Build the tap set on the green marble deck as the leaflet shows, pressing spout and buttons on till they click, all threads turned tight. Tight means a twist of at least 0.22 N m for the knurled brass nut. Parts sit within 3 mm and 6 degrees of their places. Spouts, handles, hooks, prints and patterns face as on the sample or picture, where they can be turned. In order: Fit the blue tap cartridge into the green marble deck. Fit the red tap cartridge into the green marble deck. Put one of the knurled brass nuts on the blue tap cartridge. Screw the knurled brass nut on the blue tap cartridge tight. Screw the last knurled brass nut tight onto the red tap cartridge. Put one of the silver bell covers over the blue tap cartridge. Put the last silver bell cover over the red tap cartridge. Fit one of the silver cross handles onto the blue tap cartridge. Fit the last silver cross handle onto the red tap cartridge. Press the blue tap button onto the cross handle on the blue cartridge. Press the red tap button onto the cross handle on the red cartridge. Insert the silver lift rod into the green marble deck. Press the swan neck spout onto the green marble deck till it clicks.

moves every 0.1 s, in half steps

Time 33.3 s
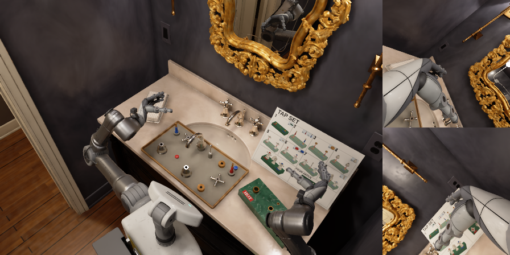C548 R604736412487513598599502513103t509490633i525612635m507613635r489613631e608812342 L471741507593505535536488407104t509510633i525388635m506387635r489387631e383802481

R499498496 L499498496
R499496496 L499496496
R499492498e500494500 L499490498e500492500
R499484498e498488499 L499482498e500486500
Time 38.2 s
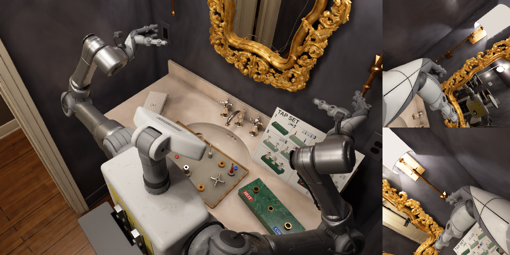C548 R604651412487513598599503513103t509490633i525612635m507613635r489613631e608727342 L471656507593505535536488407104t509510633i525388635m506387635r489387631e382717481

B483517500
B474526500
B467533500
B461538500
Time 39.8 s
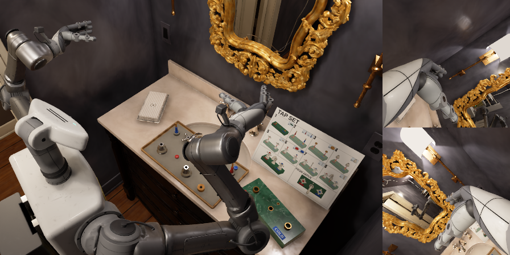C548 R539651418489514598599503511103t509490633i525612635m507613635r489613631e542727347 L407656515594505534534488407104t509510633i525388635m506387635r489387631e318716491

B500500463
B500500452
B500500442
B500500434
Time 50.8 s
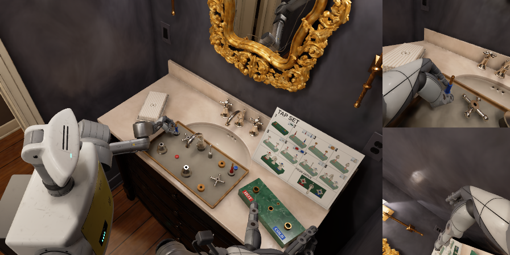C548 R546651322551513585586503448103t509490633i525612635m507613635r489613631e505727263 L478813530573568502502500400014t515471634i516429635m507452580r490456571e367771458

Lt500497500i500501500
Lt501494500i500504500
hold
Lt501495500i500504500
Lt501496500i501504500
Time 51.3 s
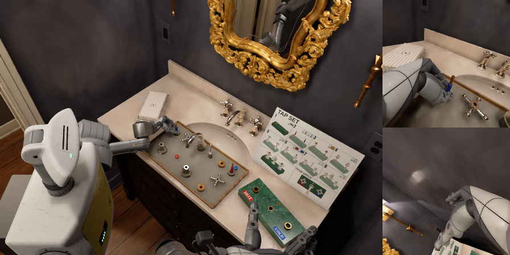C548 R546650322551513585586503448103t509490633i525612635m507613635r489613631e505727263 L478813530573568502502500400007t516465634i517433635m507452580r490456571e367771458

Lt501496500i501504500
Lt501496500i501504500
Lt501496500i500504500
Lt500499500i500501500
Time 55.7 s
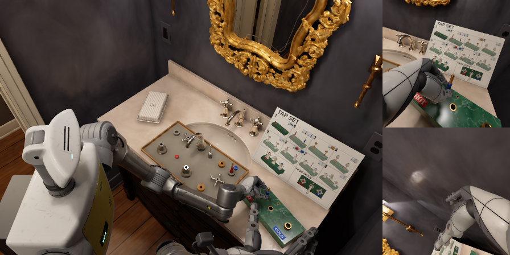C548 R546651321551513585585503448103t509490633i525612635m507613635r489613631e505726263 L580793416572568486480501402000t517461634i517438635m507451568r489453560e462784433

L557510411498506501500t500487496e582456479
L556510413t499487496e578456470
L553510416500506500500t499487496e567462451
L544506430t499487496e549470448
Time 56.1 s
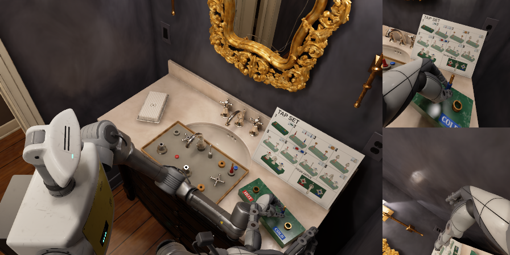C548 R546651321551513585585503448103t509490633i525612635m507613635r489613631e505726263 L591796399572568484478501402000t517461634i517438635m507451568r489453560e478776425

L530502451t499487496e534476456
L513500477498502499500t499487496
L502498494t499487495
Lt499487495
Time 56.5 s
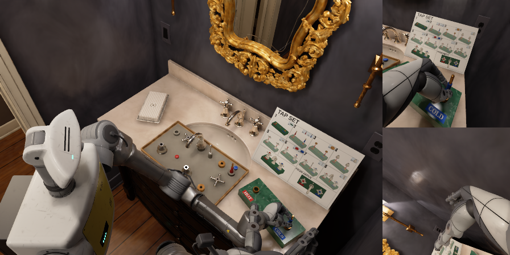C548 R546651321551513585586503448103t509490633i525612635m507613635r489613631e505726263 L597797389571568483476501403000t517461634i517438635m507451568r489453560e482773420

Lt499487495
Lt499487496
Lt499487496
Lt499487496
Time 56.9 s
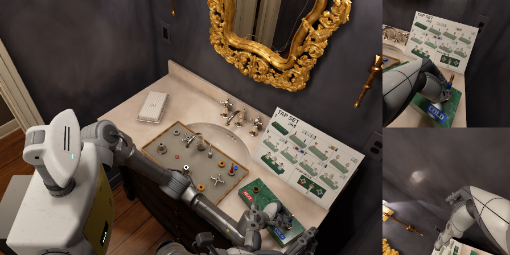C548 R546651321551513585586503448103t509490633i525612635m507613635r489613631e505726263 L597797390571568482476500403000t517461634i517438635m507451568r489453560e482773420

L497500503t499487496
Lt499487496
Lt499487496
Lt499487496
Lt499487495
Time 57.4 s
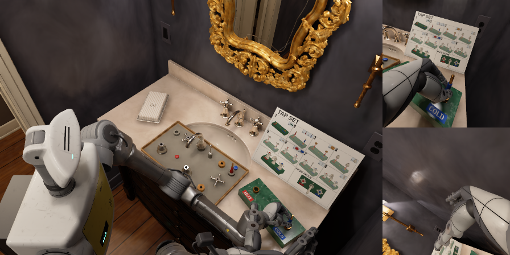C548 R546651321551513585586503448103t509490633i525612635m507613635r489613631e505726263 L597797390571568482476500403000t517461634i517438635m507451568r489453560e481773420

L499500504t499487495
L500502506499498502500t499487495
L500506506t499487496
L499508502t499487496
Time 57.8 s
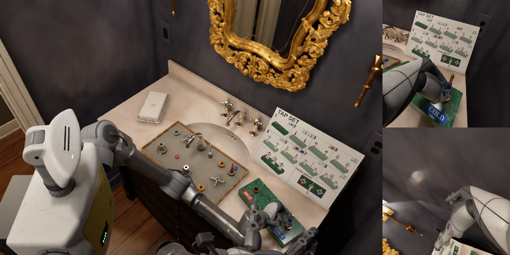C548 R546651321551513585586503448103t509490633i525612635m507613635r489613631e505726263 L598798390571568483477500403000t517461634i517438635m507451568r489453560e482773420

L498510501t499487496
L498508501t499487496
L498508501t501490497
Lt500495498i501505499
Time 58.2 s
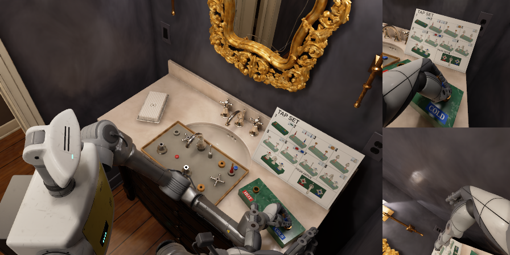C548 R546651321551513585586503448103t509490633i525612635m507613635r489613631e505726263 L598800390571568483477500403000t518455633i518443633m507451568r489453560e481773419

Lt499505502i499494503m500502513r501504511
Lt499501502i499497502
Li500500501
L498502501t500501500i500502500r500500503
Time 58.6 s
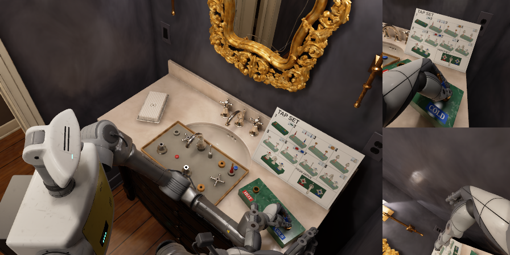C548 R546651321551513585586503448103t509490633i525612635m507613635r489613631e505726263 L598800391571568483477500403000t517459635i517439636m507453580r489457571e481773419

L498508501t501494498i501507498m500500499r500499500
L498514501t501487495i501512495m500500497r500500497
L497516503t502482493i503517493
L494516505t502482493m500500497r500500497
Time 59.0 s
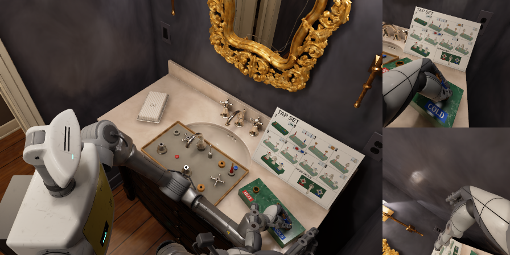C548 R546651321551513585586503448103t509490633i525612635m507613635r489613631e505726263 L598802390571568483476500403000t517459635i517441635m507453578r489457570e482773419

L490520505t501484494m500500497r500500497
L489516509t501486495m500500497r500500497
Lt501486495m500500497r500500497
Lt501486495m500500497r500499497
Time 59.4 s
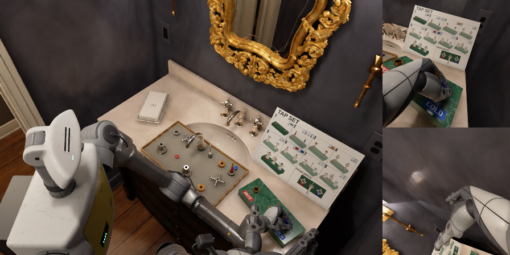C548 R546651321551513585585503448103t509490633i525612635m507613635r489613631e505726263 L599804389572568482476500403000t517456634i520445634m507453574r489457565e482773418

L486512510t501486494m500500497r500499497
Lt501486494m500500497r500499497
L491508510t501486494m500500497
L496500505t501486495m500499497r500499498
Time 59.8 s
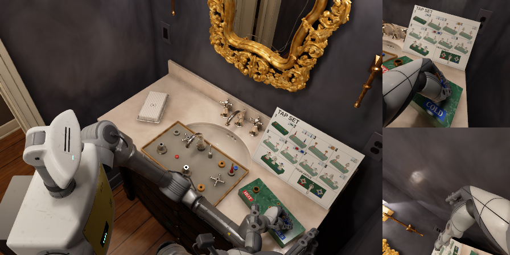C548 R546651321551513585586503448103t509490633i525612635m507613635r489613631e505726263 L599804389571568483476500403000t517457633i520445634m507453570r489456562e482773418

L499496504t501488496i500508496m500500499r500499500
L499496504t499498499i499498500m500501503r500501504
Lt498510500i498487501m500501508r500503507
Lt497515501i497483502m500500506r500503508
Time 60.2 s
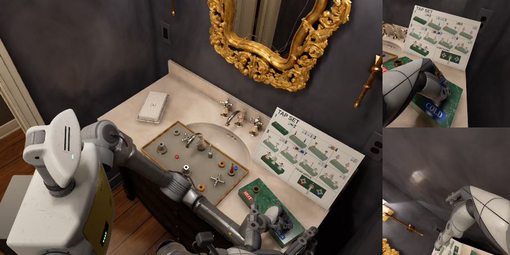C548 R546651321551513585586503448103t509490633i525612635m507613635r489613631e505726263 L600804390571568483477500403000t517456633i519442634m507453572r490456565e482772417

Lt497517501m500500505r500500506
Lt498508501m500500504
Lm500500503
Lt500499500m500500503
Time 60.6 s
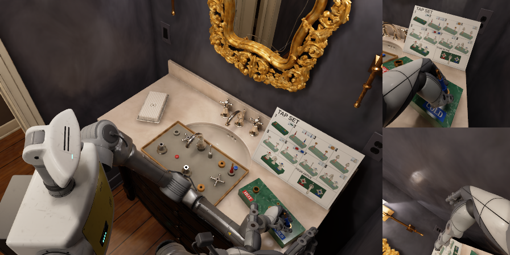C548 R546651321551513585586503448103t509490633i525612635m507613635r489613631e505726263 L599803390571569483477500403015t515472634i516428635m507453578r490457571e482772417

hold
hold
hold
L497496503501506502500
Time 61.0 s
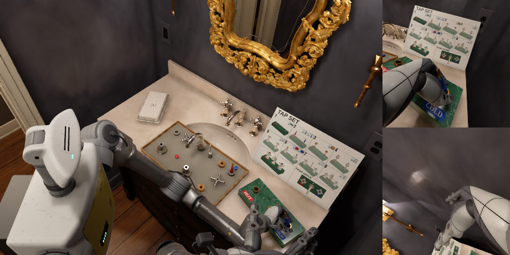C548 R546651321551513585586503448103t509490633i525612635m507613635r489613631e505726263 L600803389571569483477500403014t515471634i516428635m507453580r490457571e482772417

L496494505503514505500
L494492506505520510500
L492490506507524512500e506494535
L493488508506530514500
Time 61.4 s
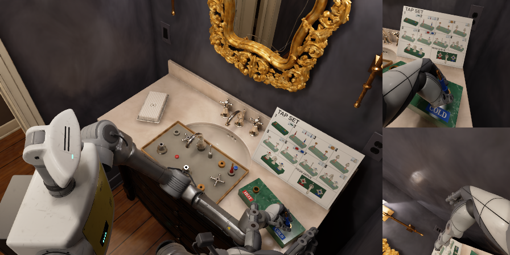C548 R546651321551513585586503448103t509490633i525612635m507613635r489613631e505726263 L599803390565573478466501406014t515471634i516428635m507453580r490457571e482773423

L493488508507532517500
L491488508508532515500
L492488506506530514500
L494490506505524512500
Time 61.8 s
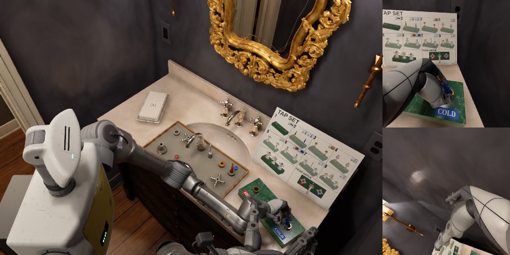C548 R546651321551513585586503448103t509490633i525612635m507613635r489613631e505726263 L597801391548582468443501418014t515471634i516428635m507453580r489457571e482771432

L494490505504518507500
L494496505503510505500
hold
hold
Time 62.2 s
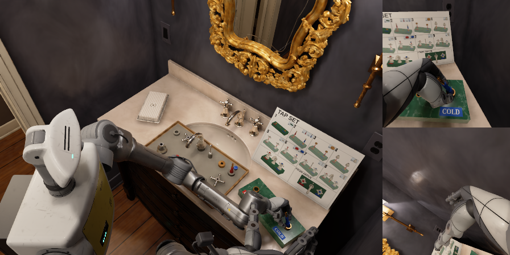C548 R546651321551513585586503448103t509490633i525612635m507613635r489613631e505726263 L596800392541584466436500423014t515471634i516428635m507453580r489457571e483770435

hold
L501498504t500497500i500503500
L503498509t500496499i500504499
Lt500499500i500501500
Lt500498500i500503500
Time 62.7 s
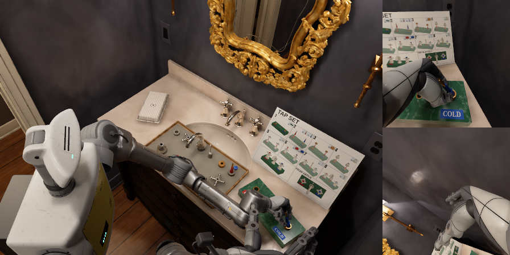C548 R546651321551513585586503448103t509490633i525612635m507613635r489613631e505726263 L597800393541584466436500423010t516468634i517431635m507453580r489457571e483770436

Lt500498501i500503501
Lt500497500i500504500
Lt501496500i501505500
Lt501495500i501506500
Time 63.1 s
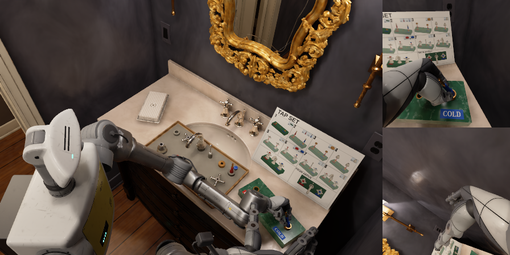C548 R546651321551513585586503448103t509490633i525612635m507613635r489613631e505726263 L597800393541584466436500423006t516465634i517434636m507453580r489457571e483770436

hold
Lt500496500i500506500
Lt500498499i500504499
Lt500494498i501508497m500500499r500500499
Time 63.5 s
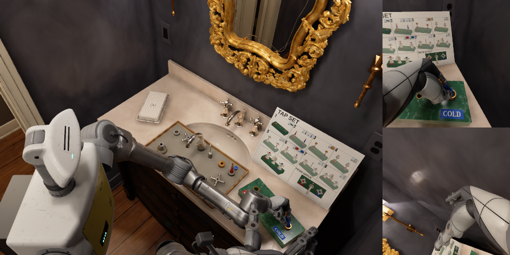C548 R546651321551513585586503448103t509490633i525612635m507613635r489613631e505726263 L597800393541584466436500423002t516463635i517438636m507453580r490457571e483770436

Lt501489496i502511495m500500496r500500497
Lt501487496
Lt501487496i502510496m500500496r500500497
Lt501488497m500500497r500500497
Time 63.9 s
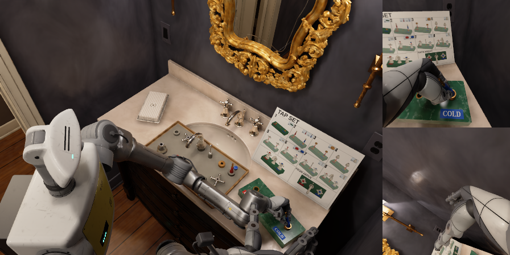C548 R546651321551513585586503448103t509490633i525612635m507613635r489613631e505726263 L597800393541584466436500423000t516463634i517439635m507453576r490457568e483770436

Lt501488497m500500497r500500497
Lt501488496m500500497r500500497
Lt501488496m500500497r500499497
L501496498506500506500t501488496m500500497r500499497
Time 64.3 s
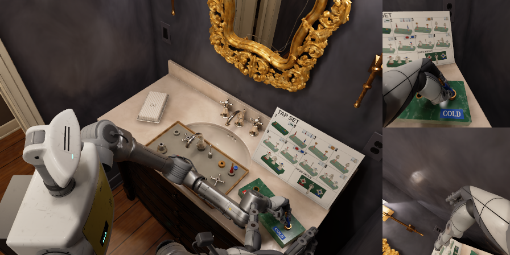C548 R546651321551513585586503448103t509490633i525612635m507613635r489613631e505726263 L597800393541584466436500423000t516462634i518439635m507453572r490456564e483770436

L503494497514500515500t501489497m500500497r500499497
L506492494519500520500t501489496m500499497
L507492492522498523500t501489496r500499498
L507492490524500524500t501488496m500499498
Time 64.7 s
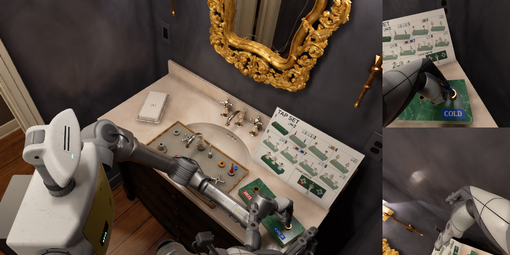C548 R546651321551513585585503448103t509490633i525612635m507613635r489613631e505726263 L598800392529593477437501423000t516462634i518439635m507452569r489455561e490764430

L505492491524500524500t501488497r499498499
L504492493521500521500t501489497
L502494494518500516500t501489497
L499500496510500509500t501489496e522474477
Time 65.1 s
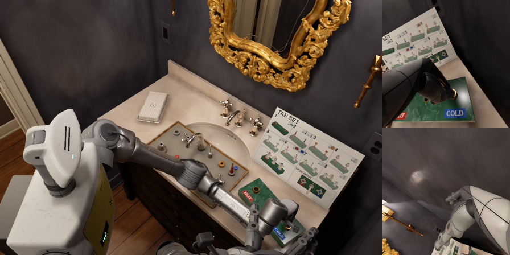C548 R546651321551513585585503448103t509490633i525612635m507613635r489613631e505726263 L598799391515598491436503423001t516462634i518439635m507452568r489453560e498756421

L498504499t501489496
Lt501489497
Lt501489497
Lt501489497
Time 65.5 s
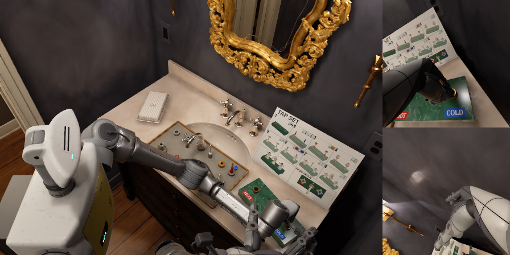C548 R545650321551513585586503448103t509490633i525612635m507613635r489613631e505726263 L598800390513599493436503423001t516462634i518439635m507452568r489453560e499755421

Lt501489497
Lt501486496i501513496
L498506501t501484495i502514495
L498510501t501484495i502515495
L497514503t502484495
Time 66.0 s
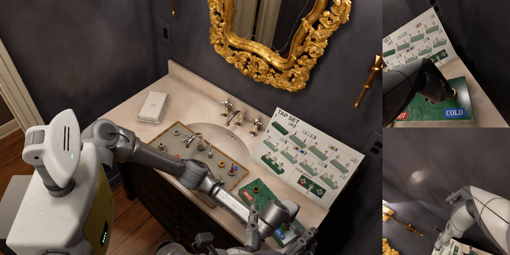C548 R545651321551513585586503448103t509490633i525612635m507613635r489613631e505726263 L599800390513599493436503423000t517462634i517439635m507452567r489453560e499755421

L497516503t501485495
Lt501485495
Lt501485495
Lt501485495
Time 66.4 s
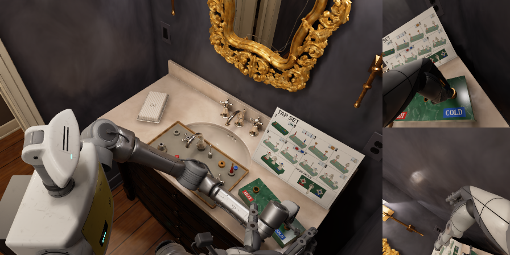C548 R545650321551513585586503448103t509490633i525612635m507613635r489613631e505726263 L599801390513599493436503423000t517462634i517439635m507452567r489453560e499755420

Lt501485495
Lt501485495
L497512503t501485495
L497514503t501485495
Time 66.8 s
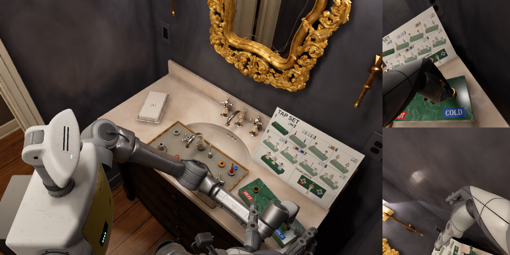C548 R545651321551513585586503448103t509490633i525612635m507613635r489613631e505726263 L599801390513599493436503423000t517462634i517439635m507452567r489453560e499755420

L497516503t501484495
L497518503t501484495
Lt501484495
Lt501484495
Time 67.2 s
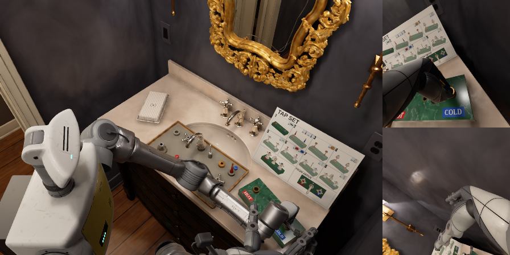C548 R545651321551513585586503448103t509490633i525612635m507613635r489613631e505726263 L599802390513599493436503423000t517462634i517439635m507452567r489453560e499756420

Lt501484495
Lt501484494
Lt501484494
L497512503t501484495
L497514503t501484495
L495516503t501485495
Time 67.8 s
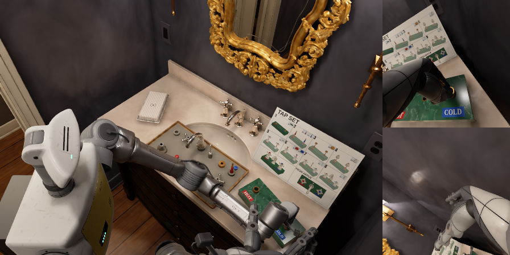C548 R545650321551513585586503448103t509490633i525612635m507613635r489613631e505726263 L599803390513599493436503423000t516462634i517440635m507452567r489453560e499756420

L495516503t501484495
Lt501484495
Lt501484495
Lt501484495
Lt501484495
L497512503t501484495
L497506503t501484495
L497498503t500488496i502511496
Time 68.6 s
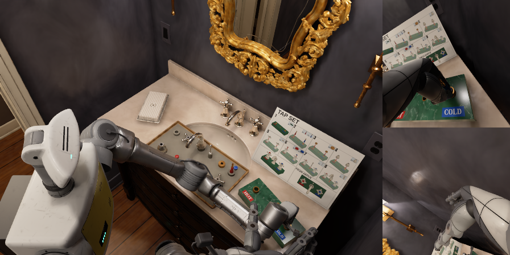C548 R545651321551513585586503448103t509490633i525612635m507613635r489613631e505726263 L599803390513599493436504423000t516462634i517440635m507452567r489453560e498756420

L497496503t500496499i501504499
Lt500501500i500499500
hold
hold
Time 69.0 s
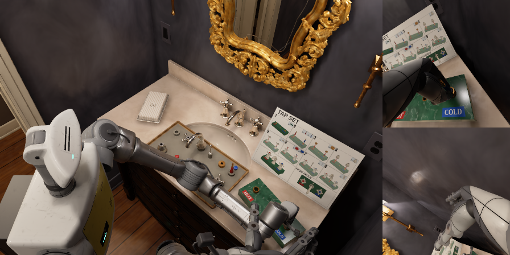C548 R546651321551513585586503448103t509490633i525612635m507613635r489613631e505726263 L599803390513599493436503423003t516464634i517438636m507452567r489453560e498756420

Lt500500499i500499500
Lt500502500i500497500
Lt499507500i499491500m500501503r500501503
Lt499508500i499491500m500501505r501503506
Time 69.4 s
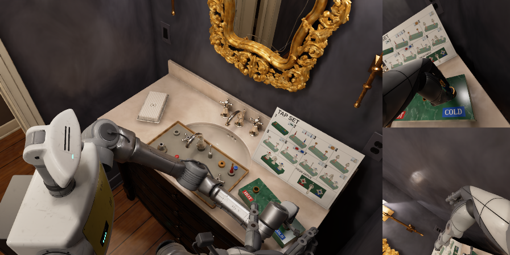C548 R546651321551513585586503448103t509490633i525612635m507613635r489613631e505726263 L599803391513599493436503423010t515468634i517433636m507452569r489454562e498756420

Lt499505500m500503506r501503507
Lt500501500m500500507r500502507
Lr500501505
Lm499499505
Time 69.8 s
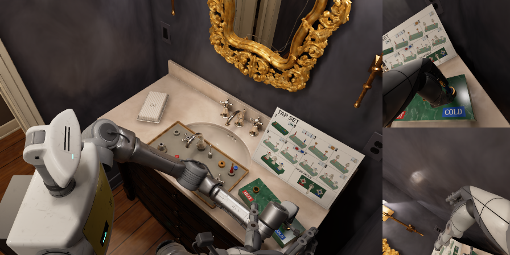C548 R546651321551513585586503448103t509490633i525612635m507613635r489613631e505726263 L599803391513599493436503423014t515471634i517428636m507453577r489457570e498756420

Lr500500502
hold
Lm500500502
hold
L495496503
L481490513
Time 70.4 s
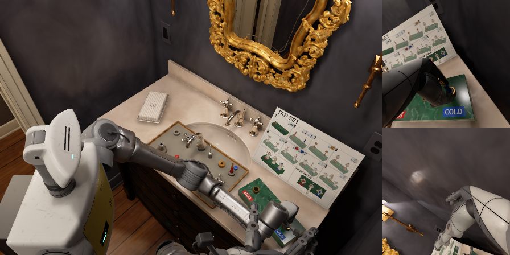C548 R546651321551513585586503448103t509490633i525612635m507613635r489613631e505726263 L598802391513599493436503423014t515471634i517428636m507453580r489457571e498756420

L467482527
L452482546498494493500
L442484560495488488500
L432490573491484481500e437548577
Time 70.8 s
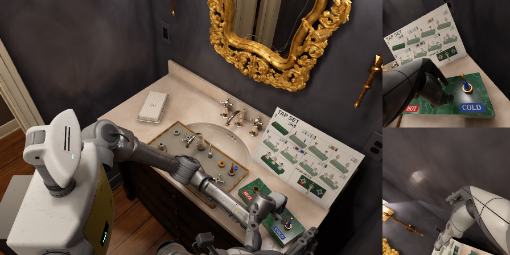C548 R546651321551513585586503448103t509490633i525612635m507613635r489613631e505726263 L589799399518598492440505420014t515471634i517428636m507453580r489457571e491763432

L424494584491480476500e423550581
L421498589489478474500e415550574
L421500587489476474500e411544567
L424500585489476474500
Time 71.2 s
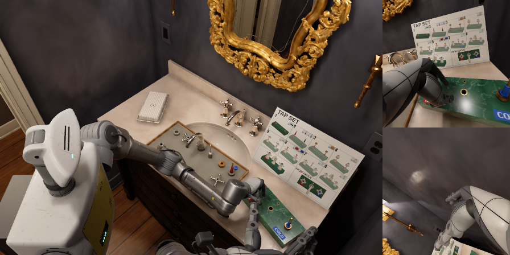C548 R545650321551513585586503448103t509490633i525612635m507613635r489613631e505726263 L572798419540591489456509411014t515471634i517428636m507453580r489457571e472774449

L424498585489476474500
L424500584489476474500
L427502580491476474500e405520544
L431506575492476472500e407516537
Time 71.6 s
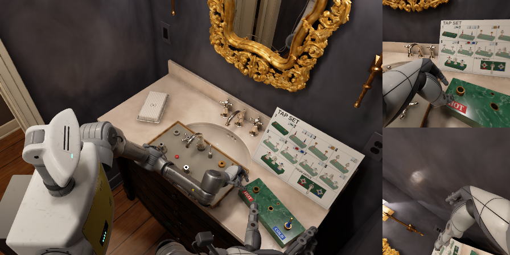C548 R545650321551513585586503448103t509490633i525612635m507613635r489613631e505726263 L557797437559580491474508404014t515471634i517428636m507453580r489457571e450780459

L434510572490478472500e408514528
L434516572491480476500e407510524
L432520573492480479500e407504524
L432532573491480476500e405502517
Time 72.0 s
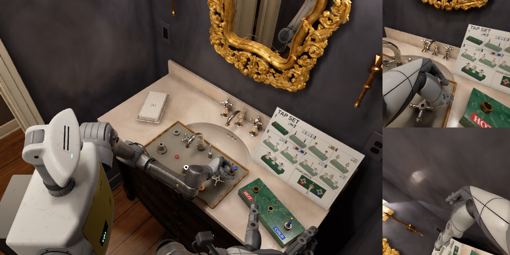C548 R546651322551513585586503448103t509490633i525612635m507613635r489613631e505726263 L544801453573568496490504401014t515471634i517428636m507453580r489457571e429782466

L435540570491480476500e410502508
L445538556494482479500e429500501
L461528540496486484500
L479514521
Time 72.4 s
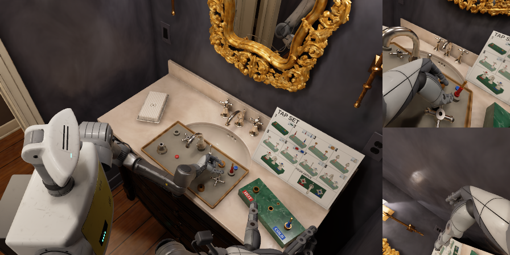C548 R545650322551513585586502448103t509490633i525612635m507613635r489613631e505726263 L534808464582557501501500400014t515471634i517428636m507453580r489457571e413782467

L492504506499498498500
hold
hold
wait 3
L499496498
